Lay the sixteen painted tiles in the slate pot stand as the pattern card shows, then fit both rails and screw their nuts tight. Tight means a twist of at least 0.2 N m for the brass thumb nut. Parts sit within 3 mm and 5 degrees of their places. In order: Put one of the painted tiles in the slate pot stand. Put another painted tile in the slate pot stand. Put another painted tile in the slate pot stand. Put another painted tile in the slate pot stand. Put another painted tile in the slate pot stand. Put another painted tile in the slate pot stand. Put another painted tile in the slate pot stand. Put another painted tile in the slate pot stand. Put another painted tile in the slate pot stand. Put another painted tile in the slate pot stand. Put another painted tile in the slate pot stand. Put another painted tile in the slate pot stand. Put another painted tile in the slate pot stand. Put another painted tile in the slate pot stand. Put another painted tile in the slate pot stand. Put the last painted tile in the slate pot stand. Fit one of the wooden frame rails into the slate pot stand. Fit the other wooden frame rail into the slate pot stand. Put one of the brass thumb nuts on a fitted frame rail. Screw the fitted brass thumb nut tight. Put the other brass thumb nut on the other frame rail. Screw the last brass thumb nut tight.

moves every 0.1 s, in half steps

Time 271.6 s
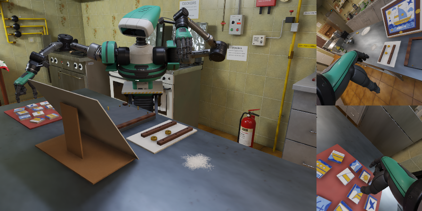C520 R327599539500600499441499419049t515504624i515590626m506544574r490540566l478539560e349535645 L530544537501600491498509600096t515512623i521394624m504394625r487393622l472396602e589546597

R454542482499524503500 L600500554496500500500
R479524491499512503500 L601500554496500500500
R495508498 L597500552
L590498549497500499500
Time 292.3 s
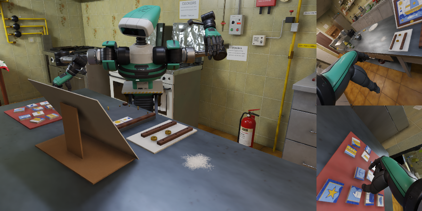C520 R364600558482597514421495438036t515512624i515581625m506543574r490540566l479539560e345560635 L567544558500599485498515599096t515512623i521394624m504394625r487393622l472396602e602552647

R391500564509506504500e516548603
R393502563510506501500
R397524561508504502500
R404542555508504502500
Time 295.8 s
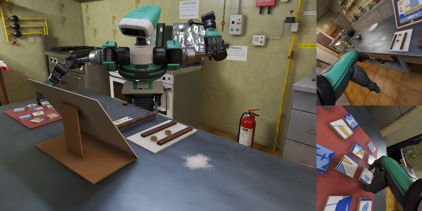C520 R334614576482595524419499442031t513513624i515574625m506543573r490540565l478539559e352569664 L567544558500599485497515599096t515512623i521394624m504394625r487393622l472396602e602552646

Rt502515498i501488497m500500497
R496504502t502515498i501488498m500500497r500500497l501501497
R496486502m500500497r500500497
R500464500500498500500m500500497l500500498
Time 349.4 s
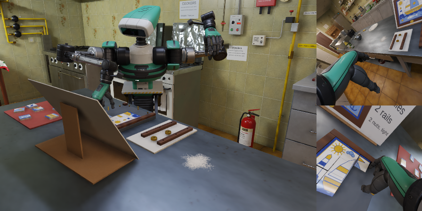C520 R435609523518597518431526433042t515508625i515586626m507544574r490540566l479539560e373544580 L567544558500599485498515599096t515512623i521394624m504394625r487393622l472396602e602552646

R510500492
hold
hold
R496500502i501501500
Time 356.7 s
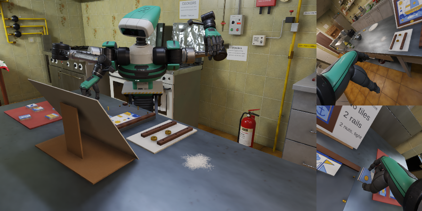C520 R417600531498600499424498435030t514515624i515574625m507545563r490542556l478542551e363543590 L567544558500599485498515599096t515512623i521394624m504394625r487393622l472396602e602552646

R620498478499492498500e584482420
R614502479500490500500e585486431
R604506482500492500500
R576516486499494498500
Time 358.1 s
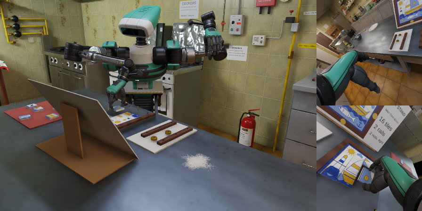C520 R448605525498600498429497430030t514515624i515574625m507545563r490542556l478542551e387542571 L567544558500599485498515599096t515512623i521394624m504394625r487393622l472396602e602552646

hold
hold
R497512499502498499500
R495524498501498497500
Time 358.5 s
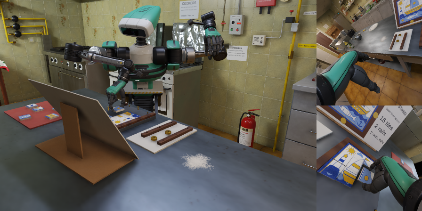C520 R448606525498600499430498429030t514515624i515574625m507545563r490542556l478542551e387542571 L567544558500599485498515599096t515512623i521394624m504394625r487393622l472396602e602552646

R496526497
R500522500
R504516498
R504512495
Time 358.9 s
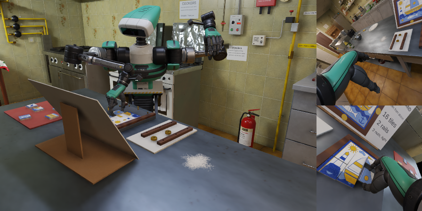C520 R448611525499600499430498429030t514515624i515574625m507545562r490542556l478542551e387545571 L567544558500599485497515599096t515512623i521394624m504394625r487393622l472396602e602552646

hold
R502500499
hold
hold
R500500500499500503500t500507499i501493499
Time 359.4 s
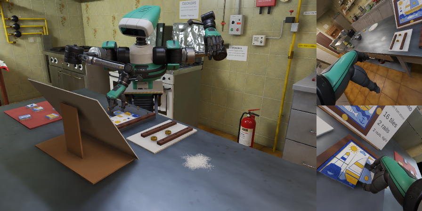C520 R448611524499600499430498429030t513514624i515574625m507545563r490542556l478542551e387545571 L567544558500599485498515599096t515512623i521394624m504394625r487393622l472396602e602552646

R498498501496500505500t501500500i500500501
R498496501493500508500t500499500i500501500
R499494503488500511500t500498500i500501500e518486495
R498492505485500515500t499498500i500502499
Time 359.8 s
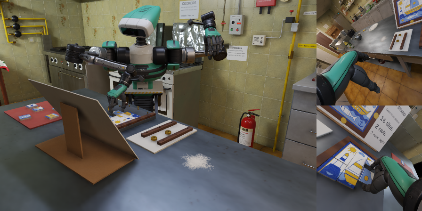C520 R447610524493599492430489429033t514512624i515576625m507545563r490542556l478542551e389544570 L567544558500599485498515599096t515512623i521394624m504394625r487393622l472396602e602552646

R496490505486500517500t500498500i500503500
R489494492t500493500i500510500m500499504r500500503l500499503
R483498482497502504500t501495500m500499506r500499504
R480500477m500500506r501497505l501498506
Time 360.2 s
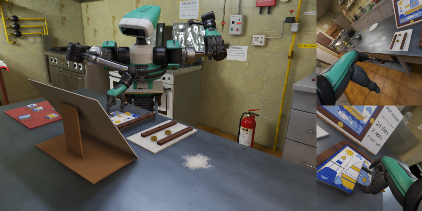C520 R445609522486598487431481431043t514506624i515585625m507544567r490541559l478541553e391542569 L567544558500599485498515599096t515512623i521394624m504394625r487393622l472396602e602552646

R480500477500500500500m500500506r500499506l500499503
R484500484m500500506
R491498491r500501503l500500502
R500498500r500500502
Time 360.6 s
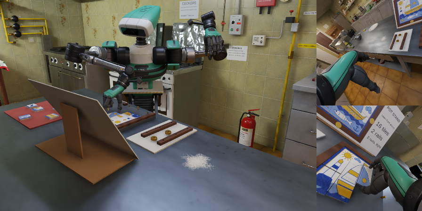C520 R442609519486598487431481430046t515504624i515586625m507544574r490541564l478540557e389543570 L567544558500599485498515599096t515512623i521394624m504394625r487393622l472396602e602552646

R505494504
R503478505t501503500r500500501l501500502
R495460507r500500501
R476456518504500500500t500501500
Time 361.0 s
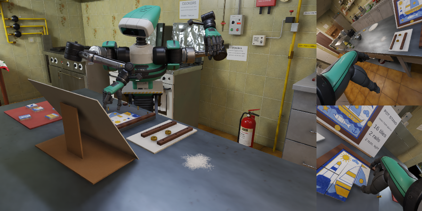C520 R442603521486598487431481430043t515507624i515586625m507544574r490540566l479540559e388541571 L567544558500599485498515599096t515512623i521394624m504394625r487393622l472396602e602552646

R452464533508500502500l500499501e457476530
R427480549514500504500
R409494563516500505500
R401500568519500506500
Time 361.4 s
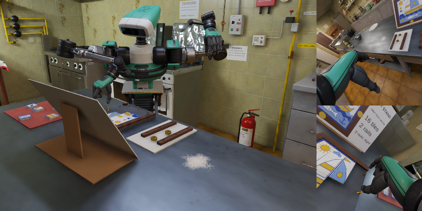C520 R425600532484599497431487429043t515507624i515586625m507544574r490540566l478539560e374539580 L567544558500599485498515599096t515512623i521394624m504394625r487393622l472396602e602552647

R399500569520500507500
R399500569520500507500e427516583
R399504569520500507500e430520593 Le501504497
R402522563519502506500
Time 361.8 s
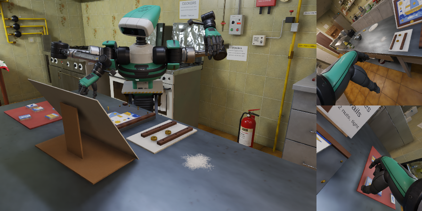C520 R403601547480597511432494427043t515507624i515586625m507544574r490540566l478539560e357542599 L567544558500599485498515599096t515512623i521394624m504394625r487393622l472396602e602552647

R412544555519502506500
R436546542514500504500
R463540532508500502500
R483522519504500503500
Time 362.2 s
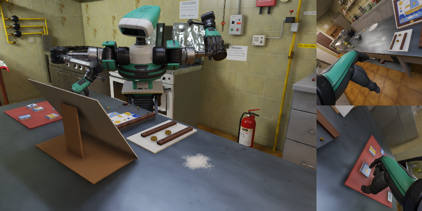C520 R391610556478596519432499427043t515507624i515586625m507544574r490540566l478539560e349551613 L567544558500599485498515599096t515512623i521394624m504394625r487393622l472396602e602552646

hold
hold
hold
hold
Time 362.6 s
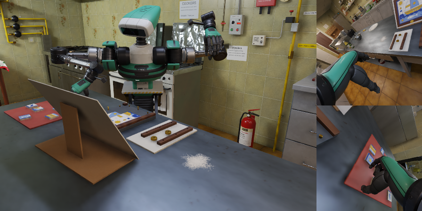C520 R390610556477595519432498427043t515507624i515586625m507544574r490540566l478539560e349551614 L567544558500599485498515599096t515512623i521394624m504394625r487393622l472396602e602552646

hold
hold
R483500486495500496500t500501500
R467500468487500489500t500505500i500495500r500500499l500500499
R444500448479500478500t500502500i500498500r500500499l501500500
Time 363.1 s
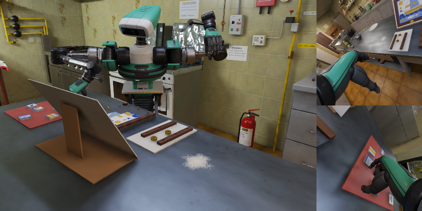C520 R388610554479596517431498427043t515507624i515586625m507544574r490540566l478539560e348553618 L567544558500599485498515599096t515512623i521394624m504394625r487393622l472396602e602552646

R428498439474500473500t500502500i500498500
R435498449477500478500t501508500i501493500m500500499r500500499l500501499
R458498466482500485500t500501500i500498500m500500501r500500501l500501500
R480498481t500506500i500494500m500500499r500500499l500500499
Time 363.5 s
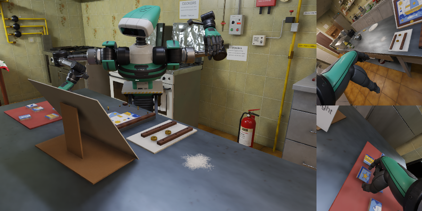C520 R376610541497600501431499428032t515514624i515579625m507544573r490540565l479539559e346559630 L567544558500599485498515599096t515512623i521394624m504394625r487393622l472396602e602552646

R494500494496500497500t500498500i500503500m500500501r500500501l500500501
Rt500498500
hold
hold
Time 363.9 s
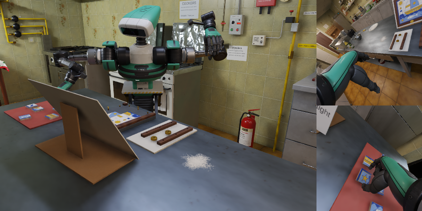C520 R375610540498600499431498428036t515512624i515582625m507544574r490540566l478539560e346559631 L567544558500599485498515599096t515512623i521394624m504394625r487393622l472396602e602552646

hold
R501508502
R501518502500498500500
R501524502
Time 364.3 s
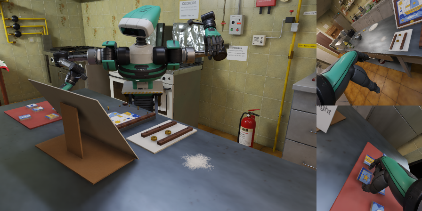C520 R375613541498600499432498427036t515512624i515582625m507544574r490540566l478539560e346559631 L567544558500599485498515599096t515512623i521394624m504394625r487393622l472396602e602552646

R500524500
R500516500
hold
hold
hold
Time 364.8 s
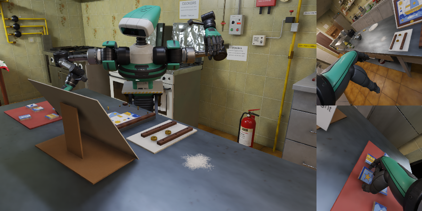C520 R375615540499600499432499427036t515512624i515582625m507544574r490540566l478539560e346559631 L567544558500599485498515599096t515512623i521394624m504394625r487393622l472396602e602552646

Rt501503501i500497500
Rt501506500i500495500
hold
Ri500495500
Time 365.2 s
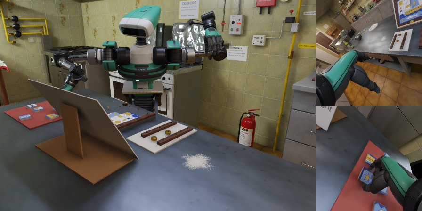C520 R375615541499600500432499427033t515513624i515578625m507544574r490540566l478539560e346559631 L567544558500599485497515599096t515512623i521394624m504394625r487393622l472396602e602552646

Ri500495500
Ri500495500
Rt501503500i500498500
Rt501509500i501494499m500500498r500500498l501500498
Rt501514499i501489498m500500497r500500497
Rt501515499i501488498m500500497l501500497
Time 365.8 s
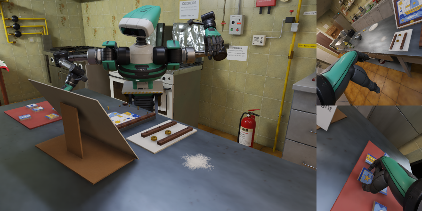C520 R375615541499600499432499427031t515513624i515574625m507544573r490540565l479539558e346559631 L567544558500599485498515599096t515512623i521394624m504394625r487393622l472396602e602552646

R497504499t501516498i501488498m500500497r500500497
R497486499m500500497r500500497l501500498
R501464497498498501500m500500497r500500497l500500498
R519446497498492501500m500500497r500500497l500500498
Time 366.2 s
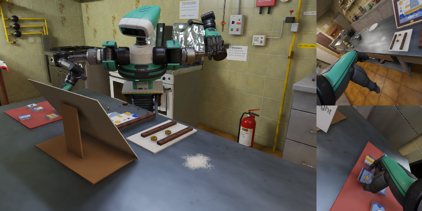C520 R375611540499600499432499427030t515515624i515574625m507544569r490540561l479540556e345559631 L567544558500599485498515599096t515512623i521394624m504394625r487393622l472396602e602552646

R541440496498482501500
R574450489500468500500i501487498m500500497r500501497l500501498
R602468483500456500500
R618484479500448500500m500500497r500501498l500501498
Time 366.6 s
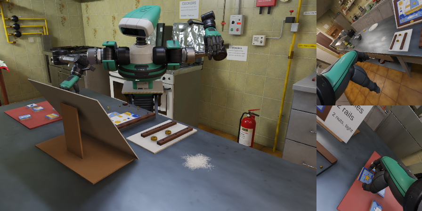C520 R390601538499600499450498413030t515515624i515575625m507544566r490541558l479540553e346556625 L567544558500599485498515599096t515512623i521394624m504394625r487393622l472396602e602552646

R623494478500446500500e515462435 Le498500501
R625498479500446500500m500501498r499501498l500501498e521456429
R625498479500446500500e524458427
R626500481501444497500e534466424
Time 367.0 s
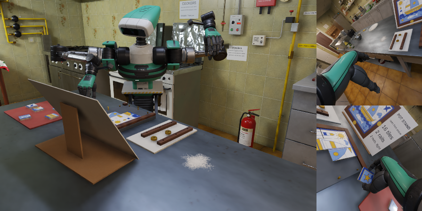C520 R417600534498600499488499401030t515515624i515575626m507545563r490542556l478541551e351547610 L567544558500599485498515599096t515512623i521394624m504394625r487393622l472396602e602552646

R625500479501444497500r500502499e539464426
R625500479499444498500e547468424
R625500479499444498500e554472425
R625498479499444498500
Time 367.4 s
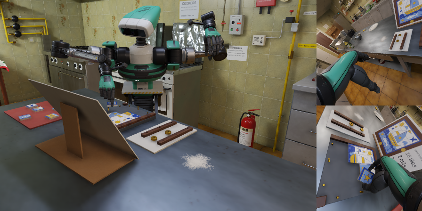C520 R444601530499600499529500404030t515515624i515575626m507545563r490543555l478542551e362540593 L567544558500599485498515599096t515512623i521394624m504394625r487393622l472396602e602552646

R624498480499446498500
R618500479499448498500
R608504480498452496500e569500442
R581518485498466496500e555502459
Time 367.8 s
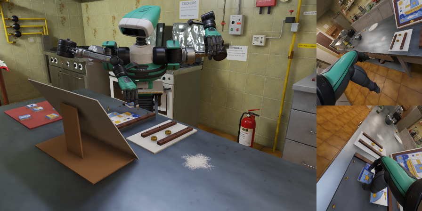C520 R469601526499600499563500423030t515515624i515575626m507545563r490543555l478542551e377538579 L567544558500599485497515599096t515512623i521394624m504394625r487393622l472396602e602552646

R550526491499480498500e533512473
R520520496499490498500e517510486
Re503508496
R499500498
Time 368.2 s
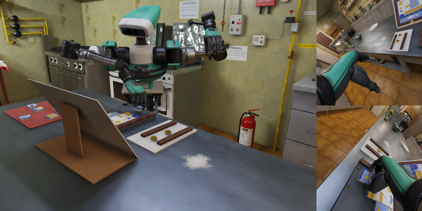C520 R476605525500600499571500429030t515515624i515575626m507545563r490543555l478542551e382539575 L567544558500599485498515599096t515512623i521394624m504394625r487393622l472396602e602552646

hold
hold
hold
hold
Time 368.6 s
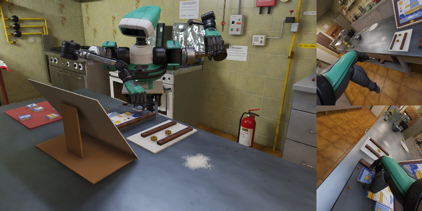C520 R476605525500600499571499429030t515515624i515575626m507545563r490543555l478542551e381540575 L567544558500599485498515599096t515512623i521394624m504394625r487393622l472396602e602552646

R499510498502498499500
R500520496503498496500
R502526495
R500522496
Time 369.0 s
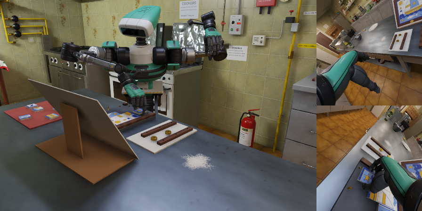C520 R476610524502600500571499430030t515515624i515575626m507545563r490543555l478542551e382542574 L567544558500599485498515599096t515512623i521394624m504394625r487393622l472396602e602552646

R496516497
R494510497
hold
hold
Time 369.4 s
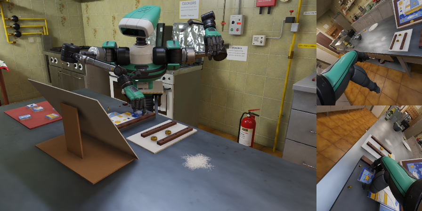C520 R476611523502600500571499430030t515515624i515575626m507545563r490543555l478542551e381544574 L567544558500599485498515599096t515512623i521394624m504394625r487393622l472396602e602552646

R500500500
hold
Rt500511499i501490498
R502498499t500504500i500497500
R502498499496500497500t500499500i500501500
R501496502492500493500t500499500i500501500
R500494504488500491500t500498500i500502500e485498510
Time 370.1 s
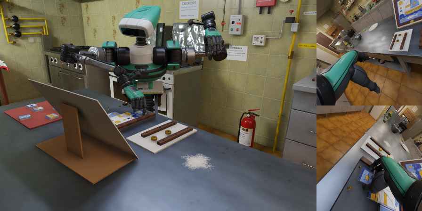C520 R476611523505600496571494430033t514513624i515577626m507545563r490543555l478542551e380544574 L567544558500599485498515599096t515512623i521394624m504394625r487393622l472396602e602552646

R500492504484502488500t500498500i500502500
R502490504483502486500t500495500i500507500m500499502r500499501l500499501
R511494494t500493500i500509500m500499505r500499502
R517498481t500496500m500498507r500498506l501498505
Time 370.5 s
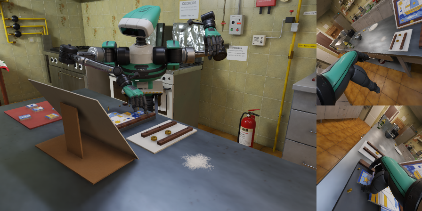C520 R478609522512598487570483430042t514507624i515585626m507544566r490542557l478541552e377545576 L567544558500599485498515599096t515512623i521394624m504394625r487393622l472396602e602552646

R521500475m500499507r500499504l501499504
R519500476m500500506r500498507
R512498484499500498500r500499505l500500502
R507498492
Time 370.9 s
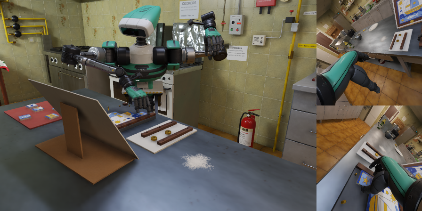C520 R481609518512598488570482430045t515505624i515586626m507543573r490540564l478540556e382546573 L567544558500599485498515599096t515512623i521394624m504394625r487393622l472396602e602552646

R499498498t501502500r500500502l500500502
R496496505
R494478506t500504500m500500501l500500502
R489460506t500502500
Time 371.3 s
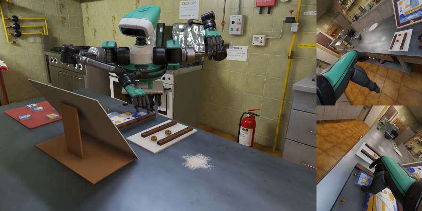C520 R480606519513598487569482430042t515508624i515586626m507544574r490540566l478540558e381545574 L567544558500599485498515599096t515512623i521394624m504394625r487393622l472396602e602552646

R469458515503500501500e471474525
R445466528504498500500t500499500l501500501e451482540
R418480538508498498500e428498560
R398492547510498497500e417510577
